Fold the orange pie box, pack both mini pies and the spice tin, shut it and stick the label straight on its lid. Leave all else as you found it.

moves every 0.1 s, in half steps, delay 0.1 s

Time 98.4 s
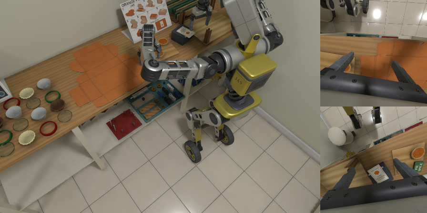C556 R563702537500600500412500453110e633658552 L487724483500600500412500452110e492667411

hold
R500496500 L500496500
R500482500e500482500 L500482500e500484500
R500466500e500466500 L500466500e500466500
R500456500e500458500 L500456500e500456500
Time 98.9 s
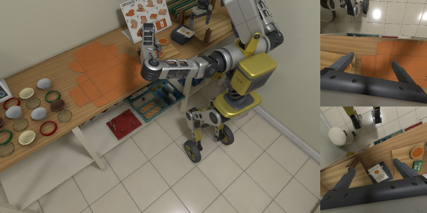C556 R563697537500600500412500453110e633654552 L487720483500600500412500452110e492663411

R500448500e500454498 L500448500e502454500
R500452500e500456498 L500452500e500456500
R500460500e500460500 L500460500e500460500
R500464500e500462500 L500464500e500462500
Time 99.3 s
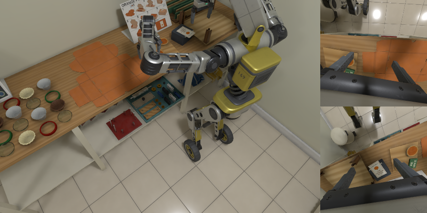C556 R563687537500600500412500453110e633644552 L487709483500600500412500452110e492653411

R500464500e500464500 L500464500e500462500
R500464500e500464500 L500464500e500462500
R500470500e500466502 L500470500e498466500
R500482500e500474504 L500482500e498474500
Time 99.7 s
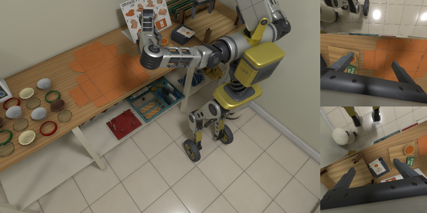C556 R563680537500600500412500453110e633638552 L487702483500600500412500452110e493647411

hold
hold
hold
hold
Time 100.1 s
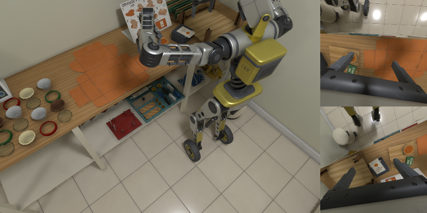C556 R563679537500600500412500453110e633635552 L487701483500600500412500452110e492644411

hold
B500500502
B500500506
B500500512
B500500519
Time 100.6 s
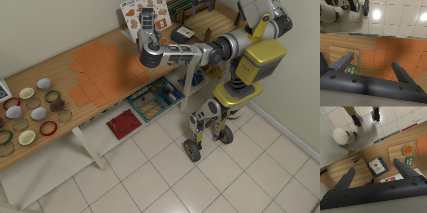C556 R563679537500600500412500452110e632635552 L486701482500600500412500452110e493644410

B500500525
R498500498 B500500531
L500500498 B500500537
B500500542
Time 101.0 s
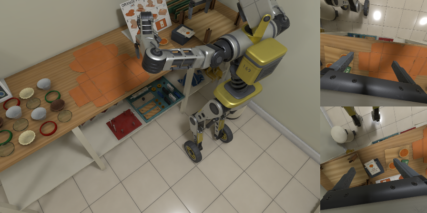C556 R555679532500600500417500444110e621635553 L484701470500600500417500444110e498644397

B500500547
B500500553
B500500557
L500500498 B500500561
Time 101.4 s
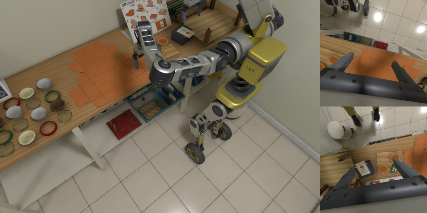C556 R543679521500600500426500432110e605635553 L483701450500600500427500432110e508644379

B500500566
B500500570
B500500572
B500500575
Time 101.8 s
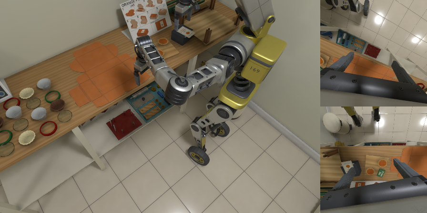C556 R530679505500600500442500419110e583635549 L486701422500600500442500418110e525644358

B500500578
B500500580
R500500498 L500500498 B500500581
B500500582
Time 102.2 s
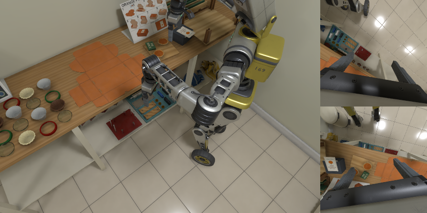C556 R521679486500600500461500408110e566635541 L495701396500600500461500408110e544644343

B500500583
B500500583
B500500583
B500500582
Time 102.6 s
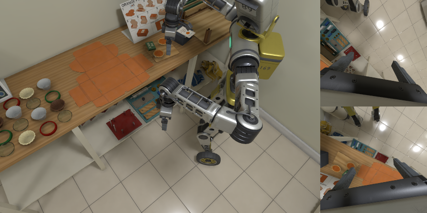C556 R515679461500600500485500401110e544635526 L513701367500600500485500401110e574645328

B500500581
B500500579
B500500577
B500500574
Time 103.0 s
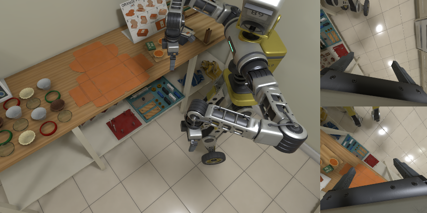C556 R515679435500600500510500401110e528635506 L537701344500600500511500401110e606645322

B500500571
B500500567
B500500564
B500500560
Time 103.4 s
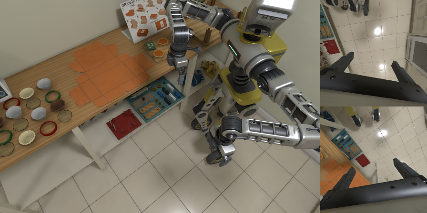C556 R521679414500600500532500405110e518635485 L562701329500600500532500405110e634645323

R498500500 L498500502 B500500555
B500500550
B500500545
R500500502 B500500539
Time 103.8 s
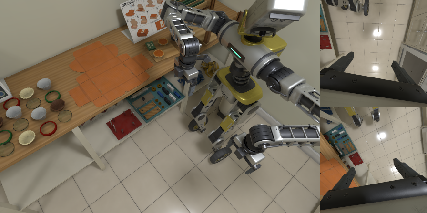C556 R529679398500600500548500412110e513635468 L584701322500600500548500412110e656644328

B500500534
B500500528
B500500522
L498500500 B500500516
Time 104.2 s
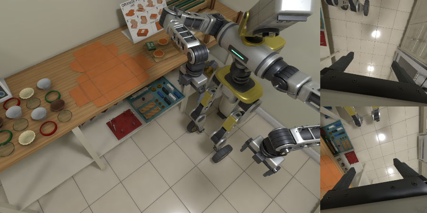C556 R535679389500600500557500418110e512635457 L598701320500600500557500418110e669644333

R498500502 B500500510
hold
B504500501
B512500500
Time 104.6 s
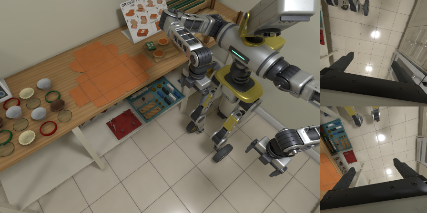C556 R537679387500600500560500420110e512635453 L602701319500600500560500420110e672644335

B522500500
B531500500
B538500501
B545500501
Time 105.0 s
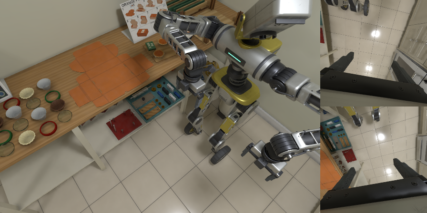C556 R528679380500600500560500420110e501635445 L594701313500600500560500420110e662644327

B551500501
B557500500
B561500500
B564500501
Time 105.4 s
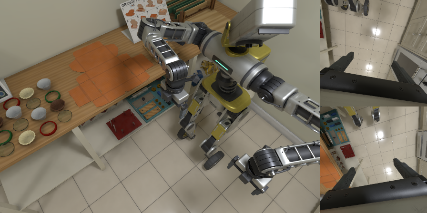C556 R512679368500600500560500420110e487635435 L578701300500600500560500420110e648644317

B567500501
B568500501
B568500501
B567500501
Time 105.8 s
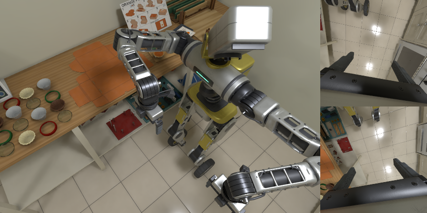C556 R489679350500600500560500420110e463635417 L554701282500600500561500420110e625644299

B565500501
B562500501
B557500501
B551500500
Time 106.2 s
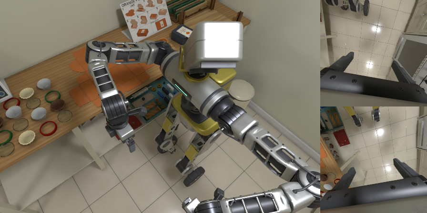C556 R463679330500600500561500421110e435635395 L529701263500600500561500421110e597644278

B545500500
B538500501
B531500501
B523500500
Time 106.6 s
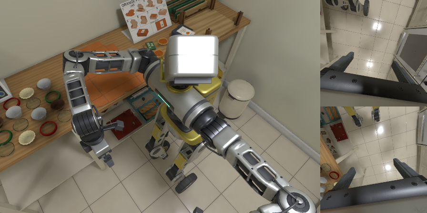C556 R449679319500600500561500421110e424635386 L515701252500600500561500421110e586644269

B514500500
hold
B500500496
B500500490
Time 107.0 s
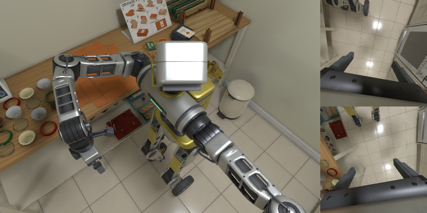C556 R444679315500600500561500421110e418635382 L510701248500600500561500421110e580644265

B501500483
B502500476
L498500500 B502500470
B502500463
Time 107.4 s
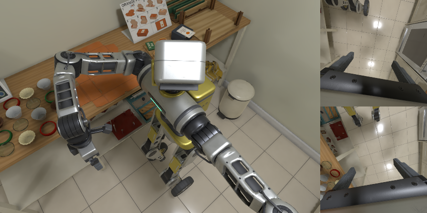C556 R441679319500600500557500418110e418635387 L503701249500600500557500418110e574644262

B503500457
L498500500 B503500451
B503500446
R500500502 B504500441
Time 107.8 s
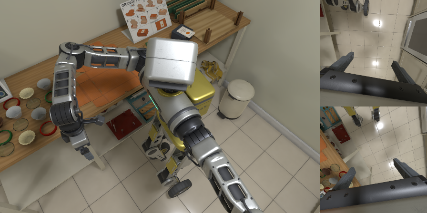C556 R433679329500600500546500411110e419635399 L485701251500600500546500411110e557643256

B504500436
L498500500 B504500431
B504500428
B504500425
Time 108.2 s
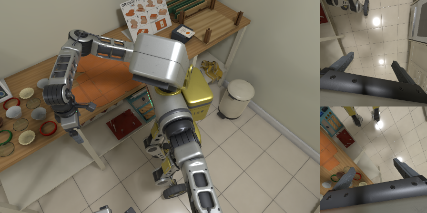C556 R423679347500600500527500404110e423635418 L459701260500600500528500404110e531643250

B504499423
L500500502 B505499420
R500500502 B505500419
B504500418
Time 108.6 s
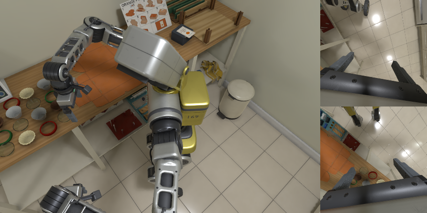C556 R416679370500600500504500400110e434635440 L431701278500600500504500400110e498643251

B504500418
B505499418
B505499419
B505500421
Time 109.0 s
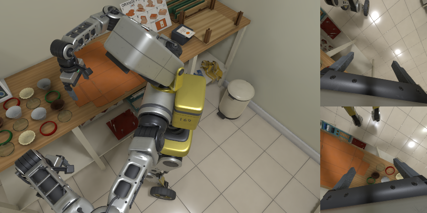C556 R416679396500600500478500402110e450635459 L406701303500600500478500402110e464643260

B504500423
B504500425
B504500429
B504500433
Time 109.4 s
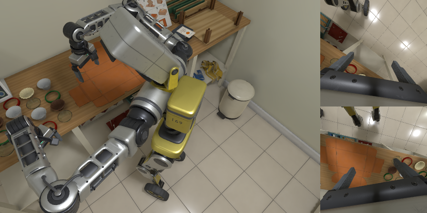C556 R422679423500600500453500412110e474635475 L388701335500600500453500412110e430643281

B504499437
L500500498 B503499441
R500500500 B503500446
B503500452
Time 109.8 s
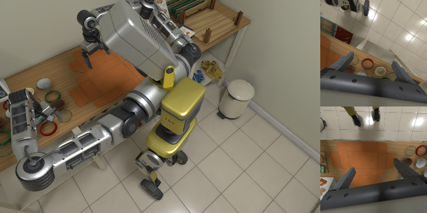C556 R430679439500600500439500421110e487635481 L381701358500600500439500421110e415643294

B502500458
B502500464
B502500471
R498500498 L500500498 B501500478
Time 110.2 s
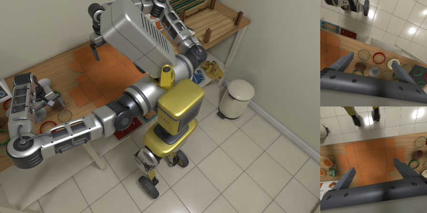C556 R437679450500600500429500430110e500635483 L379701376500600500429500430110e404643309

B501500484
L500500496 B501500491
hold
L500500500
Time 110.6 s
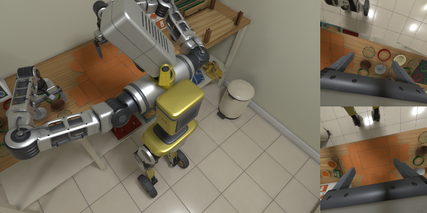C556 R441679454500600500425500434110e505635484 L378701383500600500425500434110e400644314

hold
hold
hold
R482502457474518507460
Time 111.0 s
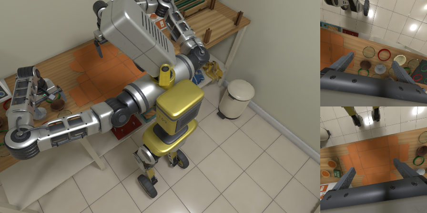C556 R440679453500600500425500434110e505635484 L378701383500600500425500434110e400644314

R464502414445538512500
R451488394426552509500
R443468389414562504500
R440448401410566498500
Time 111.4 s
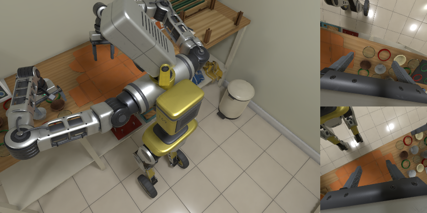C556 R430676432484587453408470474070e503645487 L378701383500600500425500434110e400644314

R439432419410566490500e499546512
R436420443411564482500e500540508
R431416467409564476500e502540508
R430416493409562470500
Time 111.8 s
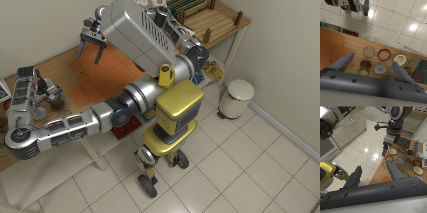C556 R418662419463552423407481531070e502652488 L378701383500600500425500434110e400644314

R431420515409558468500
R430428537409554466500
R429440557410552462500
R433456575408550460500
